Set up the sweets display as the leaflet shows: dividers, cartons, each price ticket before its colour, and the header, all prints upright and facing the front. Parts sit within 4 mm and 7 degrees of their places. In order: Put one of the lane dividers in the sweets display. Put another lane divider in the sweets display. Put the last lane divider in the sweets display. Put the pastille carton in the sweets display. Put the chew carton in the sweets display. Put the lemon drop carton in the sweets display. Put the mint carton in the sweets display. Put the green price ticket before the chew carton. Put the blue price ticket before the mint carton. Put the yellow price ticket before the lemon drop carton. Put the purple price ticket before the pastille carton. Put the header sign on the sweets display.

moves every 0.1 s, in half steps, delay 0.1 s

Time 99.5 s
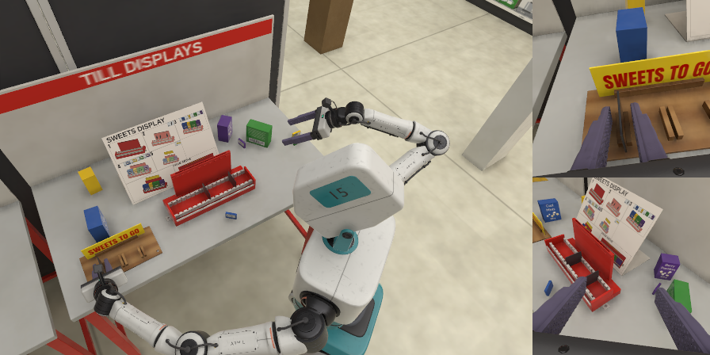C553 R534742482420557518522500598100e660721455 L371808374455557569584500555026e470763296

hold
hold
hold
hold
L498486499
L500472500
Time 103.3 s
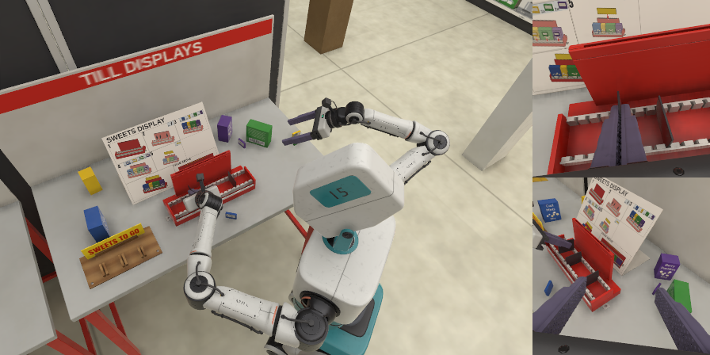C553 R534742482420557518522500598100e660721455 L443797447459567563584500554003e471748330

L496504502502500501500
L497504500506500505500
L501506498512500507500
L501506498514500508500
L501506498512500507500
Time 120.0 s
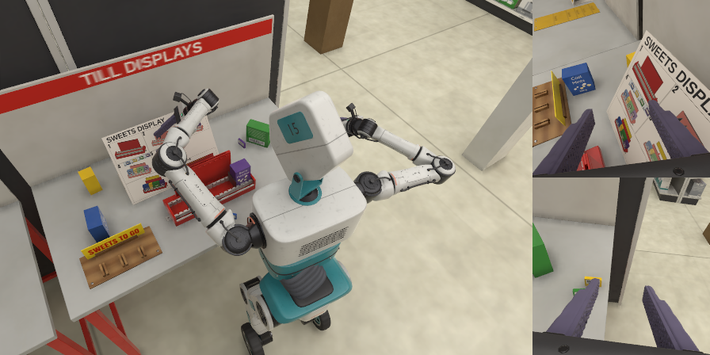C553 R587775535462557572588500547063e675747445 L414752476426564479473500596079e442707418

L497500498 B507500486
R497498500 L496500495 B501500493
B497500489
B494500477
R503502500 L503498502 B491500463
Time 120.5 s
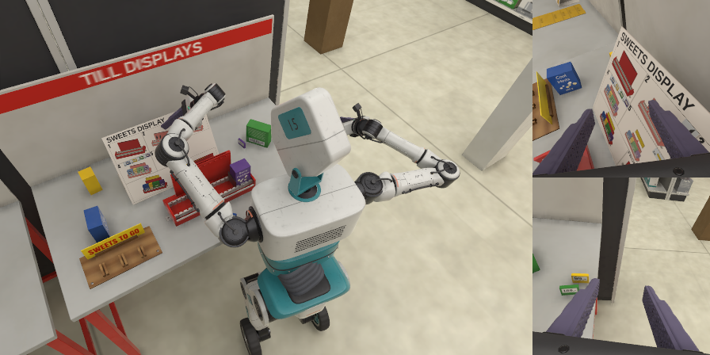C553 R596774534466557575591500541063e678746439 L419752484425564484479500598079e443707425

R504502498 B488501451
B486501442
R501498498 L500500500 B485501435
L502500501 B483501430
B482501428
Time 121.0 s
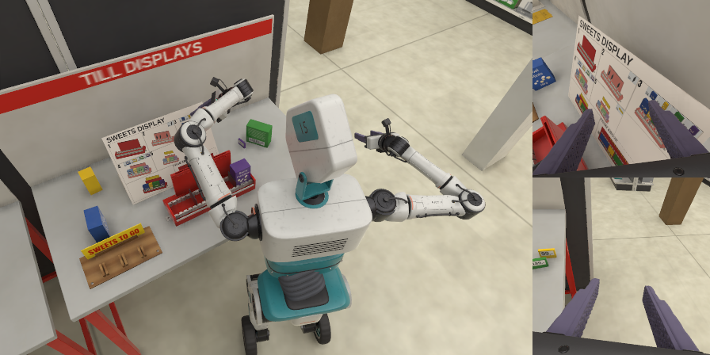C553 R631775512484557580598500519063e689747400 L448752504423564501502500600079e457707441

B482501428
B483501430
B485501434
B486501441
B488501451
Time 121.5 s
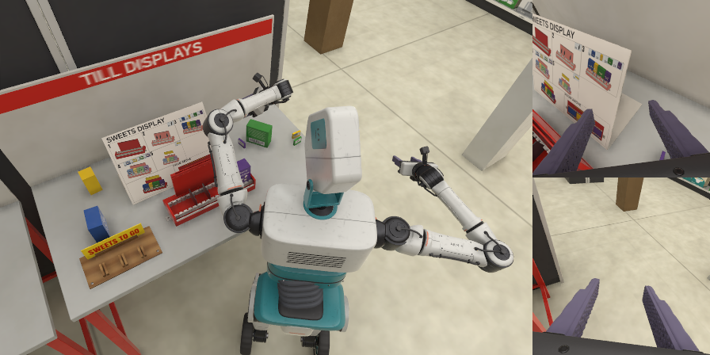C553 R663775477506557582600500493063e690747355 L485752518426564521528500596079e477707455

B491501462
L497502500 B494500474
R498502503 L496502502 B497500487
R498500503 L496500499
hold
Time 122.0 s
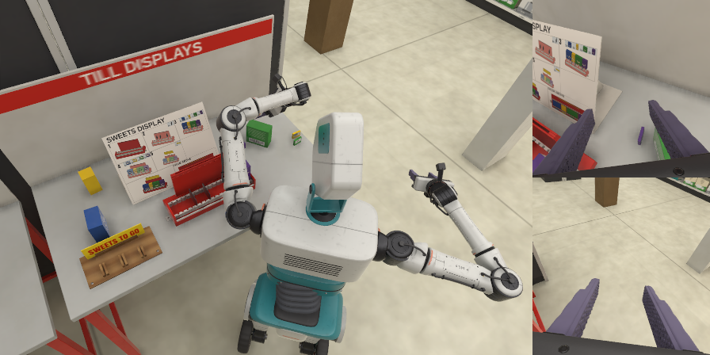C553 R671775465513557581599500484063e688746340 L497752520428564528536500593079e484707458

hold
L502500501500498500500
R500500500500498500500
hold
hold
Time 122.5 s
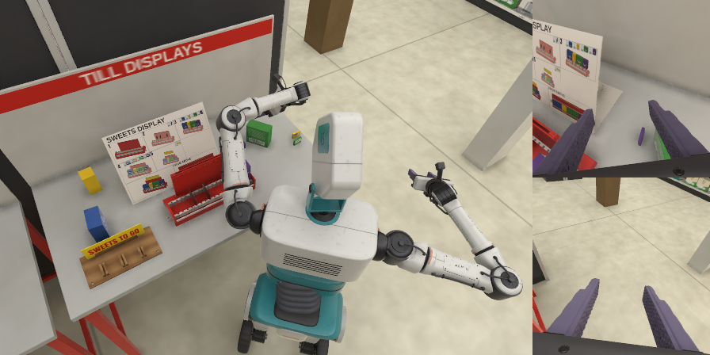C553 R671774465512557581599500485063e688746341 L496752520428564527535500594079e484707458

L502502501
L510516510e516500502
L519534522e532504507
L532554537e550522517
L544574548
L549582555
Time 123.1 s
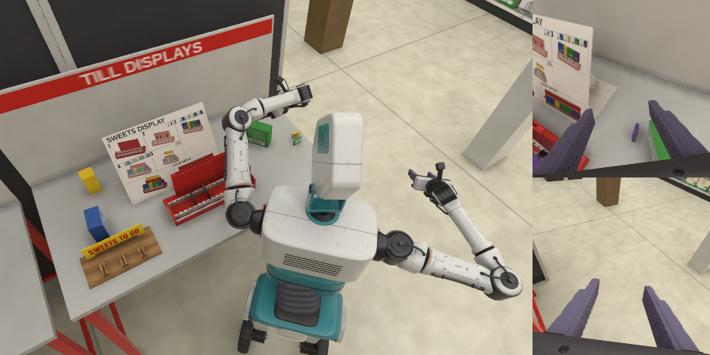C553 R671774465512557581599500485063e688747340 L502761526428564526535500594079e495713462

L547580553
L541578549
L533572543
L514554528
L496534515
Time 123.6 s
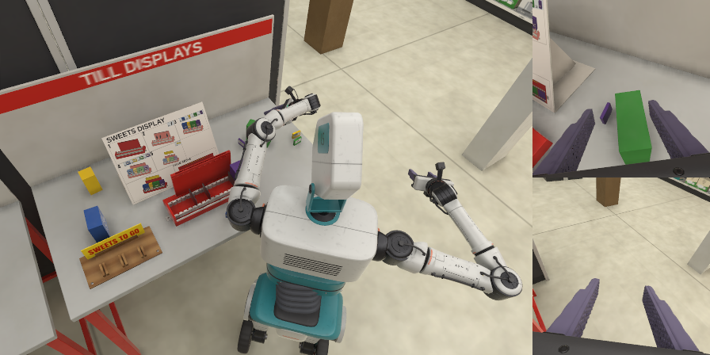C553 R671775465512557581599500485063e688747341 L513783539428564526534501594079e513730465

hold
L496504502501500498500
hold
hold
L498510503
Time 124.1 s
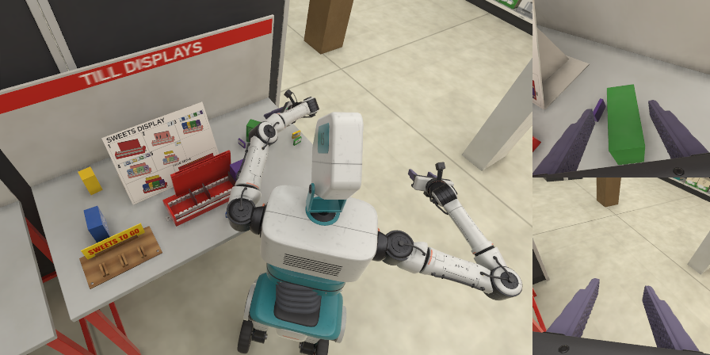C553 R671774465512557581599500485063e688747340 L512786540428564527535500594079e512731466

L492522507
L485534506
L480538507
L485530506
L492518504
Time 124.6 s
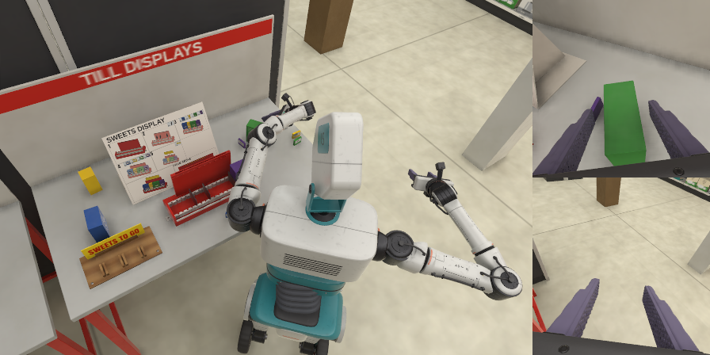C553 R671774465512557581599500485063e688747340 L508793542428564527535500594079e510735467

L496506502
hold
hold
L500500500500500500460
L500500500500500500460
L500500500500500500460
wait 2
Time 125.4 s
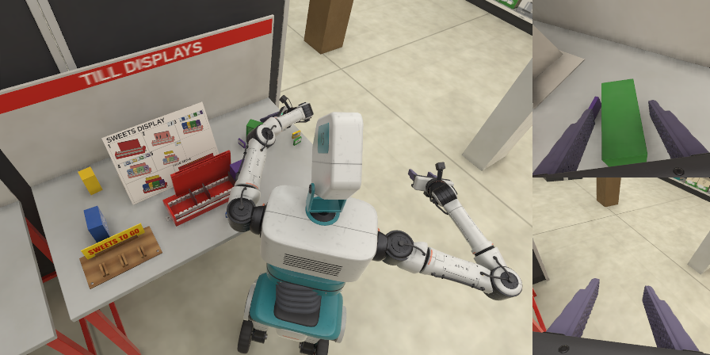C553 R671774465512557581599500485063e688747340 L507795542428564527535500594079e510736467

L500500500500500500463
hold
hold
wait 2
L500486500
L501470498
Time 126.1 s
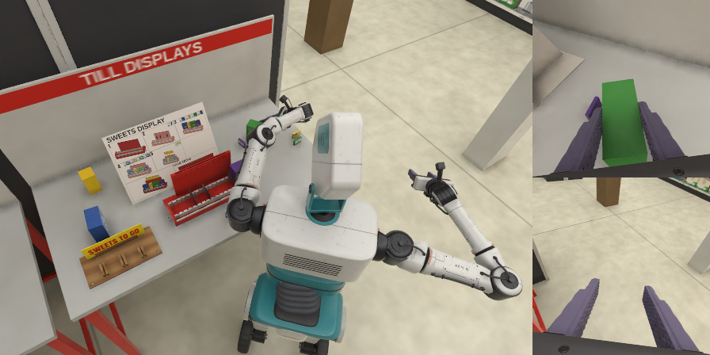C553 R671774465512557581599500485063e688747340 L507794542428564527535500594050e510735467

L496454492500506500500
L494444485500512500500
L488442479500522500500
L487446470499532502500
L485448466499536502500
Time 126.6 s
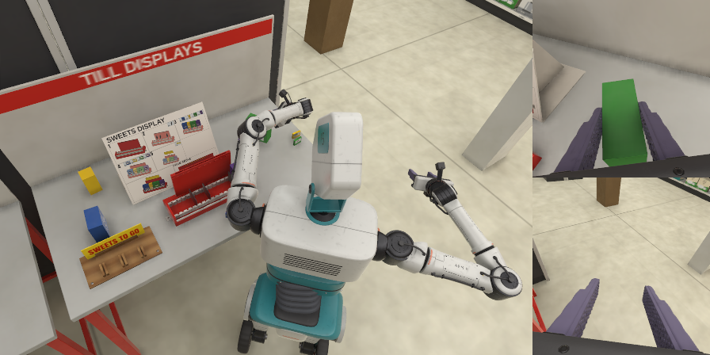C553 R671774465512557581599500485063e688747340 L506782539432564535545499589050e499724466

L485450466498536499500
L488450466498536499500
L490450467499536502500
L488450466499536502500
L488450466498536499500
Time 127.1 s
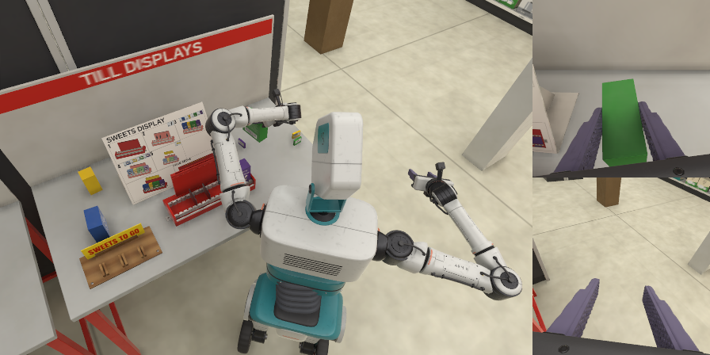C553 R671774465512557581599500485063e688747340 L502767529450564559576500565050e468708454

L488452463498536499500
L489454462499536502500
L487456460499536502500
L484460458500536500500
L482466454500536500500
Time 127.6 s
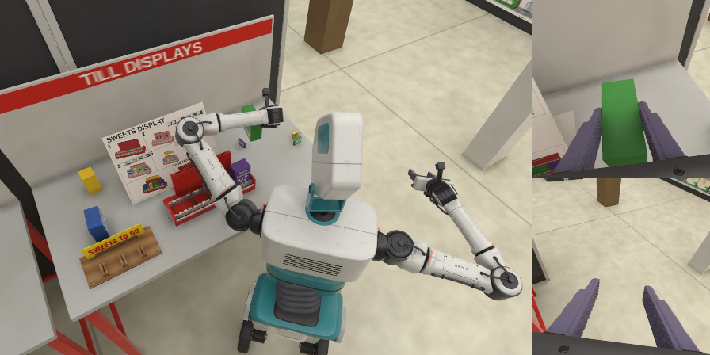C553 R671775465512557581599500485063e688747340 L499755519471564571593500537050e450709441

L482470451500536500500
L481476448500536500500
L478478446500536500500
L477484445499536502500
L477490445499538502500
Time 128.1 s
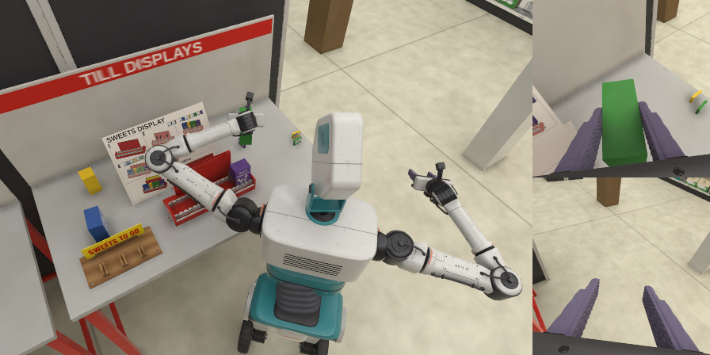C553 R671774465512557581599500485063e688747340 L494747505499564577600500502050e429724423

L478494443500538500500
L476496442500536500500
L475500441500536500500
L475502441497538500500
L475502441497538500500e497562450
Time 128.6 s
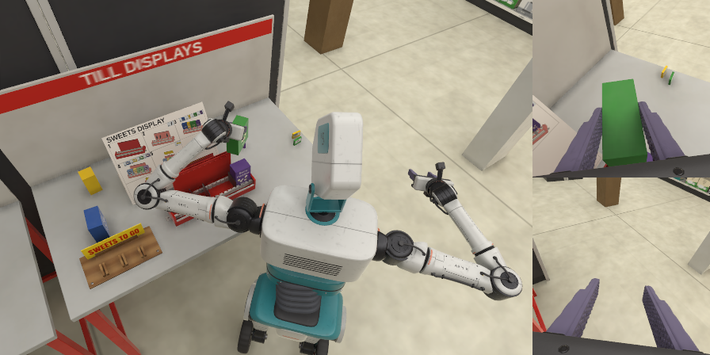C553 R671774465512557581599500485063e688747340 L487746487529564572593500463050e421753404

L472502441498536499500
L472506441499536502500
L472508441499538502500
L469512444497538500500e506532469
L465518446498536499500
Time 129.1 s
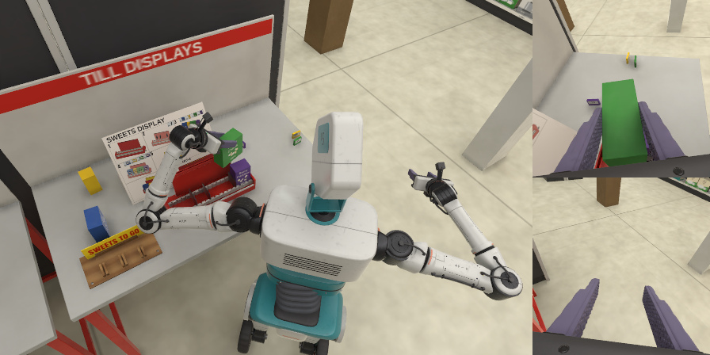C553 R671774465512557581599500485063e688746340 L479747471552564557573501432050e422766393

L467534455497534500500
L469544464497528500500e508520463
L480544480497516500500e506514462
L493534492
L498520499
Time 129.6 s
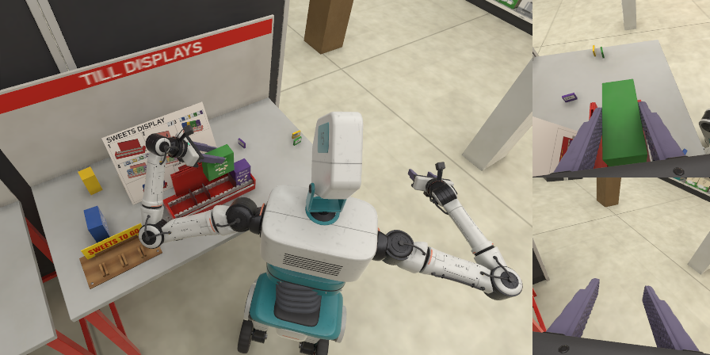C553 R671774465512557581599500485063e688746340 L471757461564564542555500416050e424772384

L500506500
hold
hold
L499512502501500498500
L496526502504500495500
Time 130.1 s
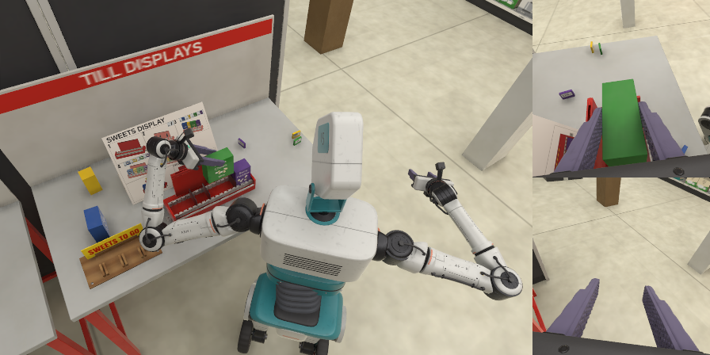C553 R671774465512557581599500485063e688746340 L471760462564564542555500416050e425773383

L493536500506500492500
L494542498507500490500e526544469
L497544498504500491500e526542472
L497542498e521530476
L497528498501500498500
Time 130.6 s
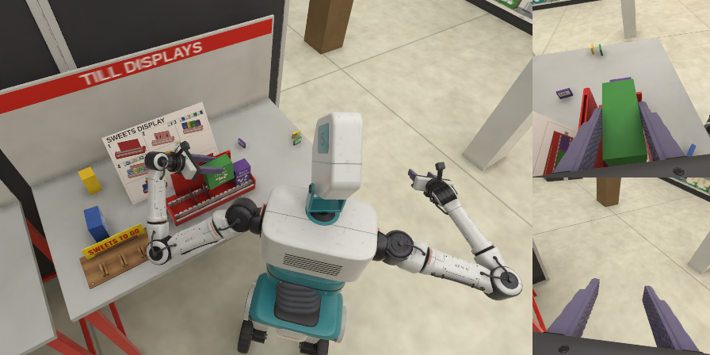C553 R671774465512557581599500485063e688746340 L470772461569557545555500416050e431783375

L497512498
L494504495
L492502494499500502500
L497508498496500505500
L505514504494500511500
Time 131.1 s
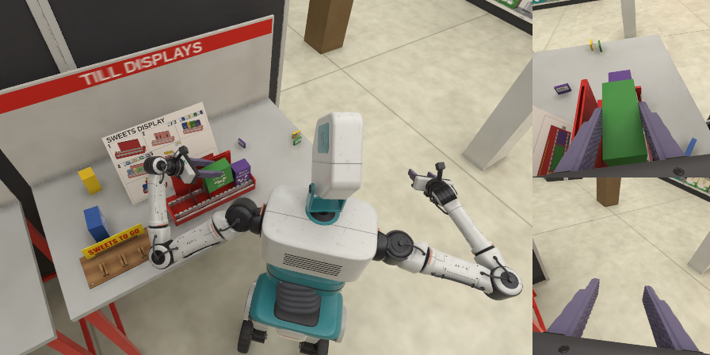C553 R671774465512557581599500485063e688746340 L469774460568558545555500417050e432784374

L511524506494500511500
L512534507495500506500e501502498
L506538505e509512494
L502538501499500502500e512514487
L500530500
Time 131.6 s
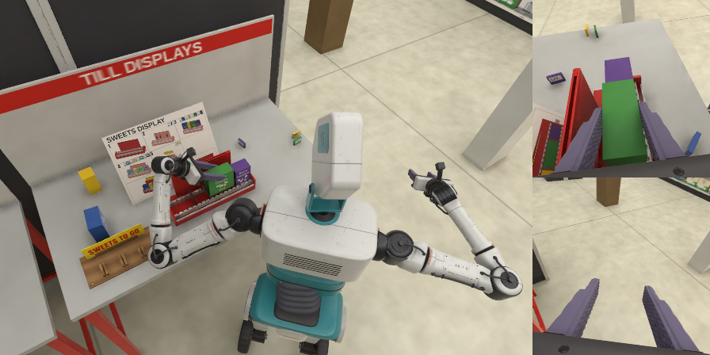C553 R671774465512557581599500485063e688746340 L471784462564564542555500416050e433784372

L500520500
L500512500
L500506500
hold
hold
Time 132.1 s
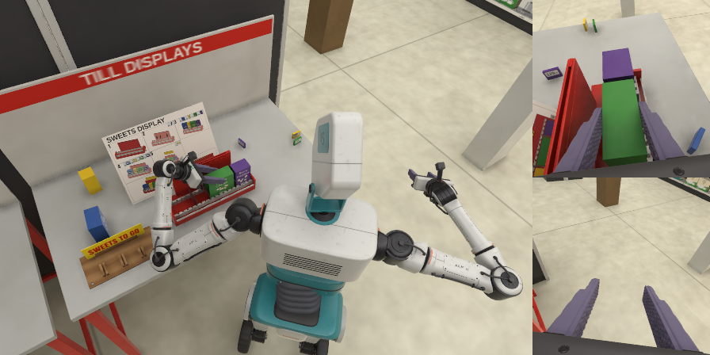C553 R671774465512557581599500485063e688746340 L471787462564564542555500416050e433784371

L500500500500500500512
hold
hold
hold
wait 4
L497492498
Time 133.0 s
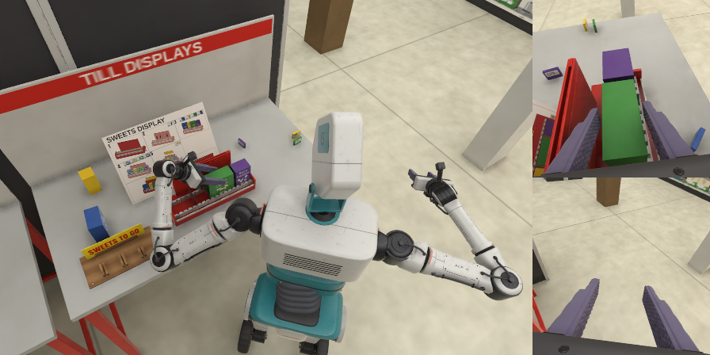C553 R671774465512557581599500485063e688746340 L471787462564564542555500416062e433785371

L490482493
L478464483
L462448474500498500500
L442456461501484498500e501484468
L425470453502470497517e521502446
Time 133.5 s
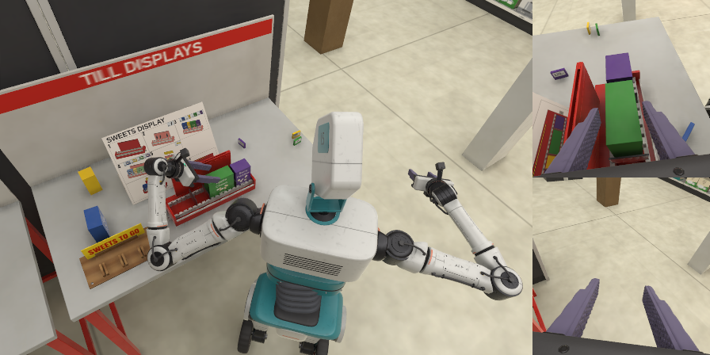C553 R671775465512557581599500485063e688746340 L464778457563564544557500418062e432782371

L415478446502466497500e531514446
L413482446502464497500e532514454
L410484450502464497500e527510461
L408486453501464498500e523504467
L403488459501464498500e515500476
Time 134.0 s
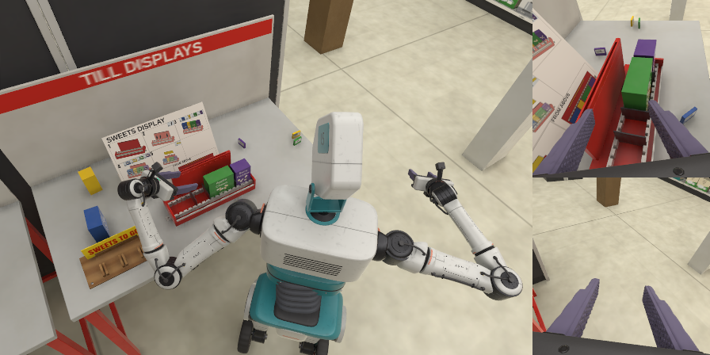C553 R671774465512557581599500485063e688746340 L437772442544561566583500444079e440784356

L397490467504464498500e508502489
L392494474503464500500e502502497
L390496482503462500500e497494498
L389498491503462500500e494488498
L386498494503462500500e492488501
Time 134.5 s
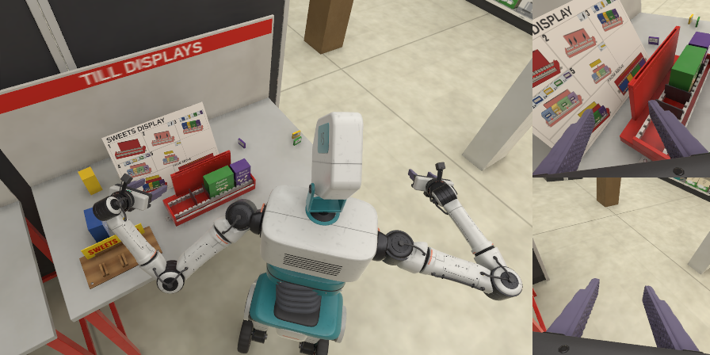C553 R671774465512557581599500485063e688746340 L408769435520558579597500476079e441783354

L386500499504462501500e489488504
L384502500504462501500e487488508
L386502502503462502500e486488509
L385504506503462502500e485488514
L386508514503462502500e484490518
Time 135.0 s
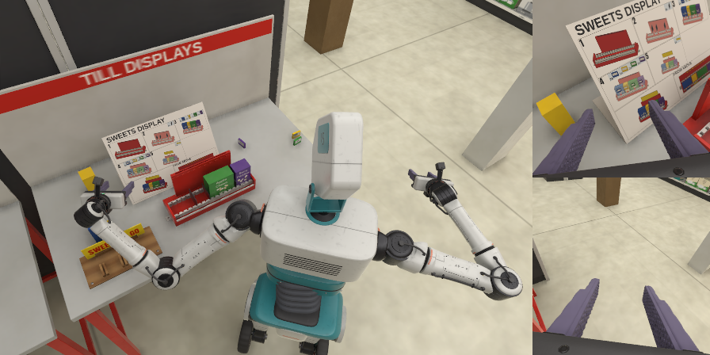C553 R671775465512557581599500485063e688746340 L380769435494555583600500507079e438780355

L391514525503462502500e483496525
L395522539503460502500e485502529
L404528550503462502500e487504533
L416532562503462502500e488506536
L425536569505462504500e489508537
